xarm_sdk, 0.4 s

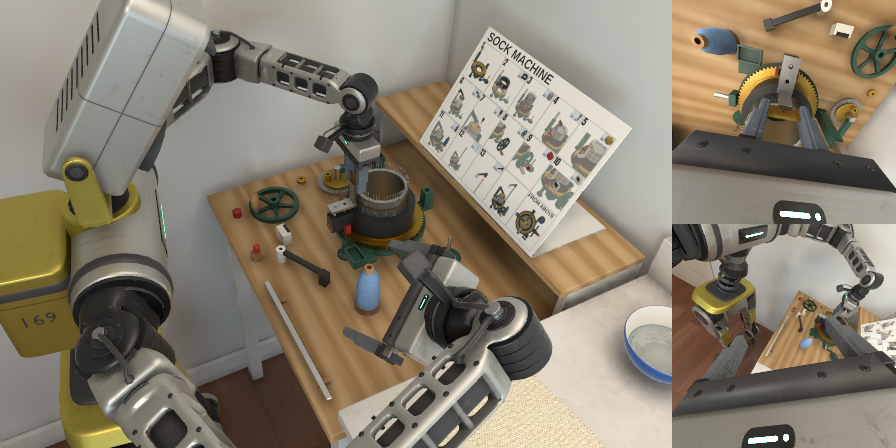R 356 -239 469, -34 81 -48, 66 57 49, 110. L 489 255 216, 0 0 -100, -17 99 0, 39. Base. Camera 170 -702 1061, 20 69 -69, 96 -28 0
right.set_servo_cartesian([356.3, -238.8, 468.6, 134.6, -46.7, 167.1])
right.set_gripper_position(850)
left.set_servo_cartesian([489.2, 254.8, 215.6, 179.7, -0.1, -170.3])
left.set_gripper_position(303)
base.move(0.0, 0.0, 0.0)

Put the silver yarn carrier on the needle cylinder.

left.set_servo_cartesian([488.5, 255.0, 198.7, 179.7, -0.2, -170.3])
left.set_gripper_position(3)
